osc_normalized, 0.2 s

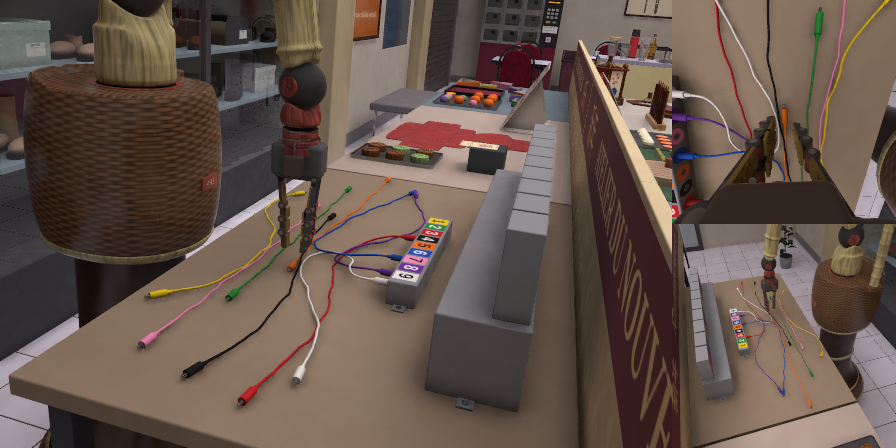R 440 -106 60, 0 0 -100, -99 -11 0, 26. Base. Camera 838 -1136 486, -28 90 -34, 94 32 7

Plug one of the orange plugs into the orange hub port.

[-0.004, -0.003, -0.025, 0.000, 0.000, 0.000, 0.61, 0.000, 0.000, 0.000]
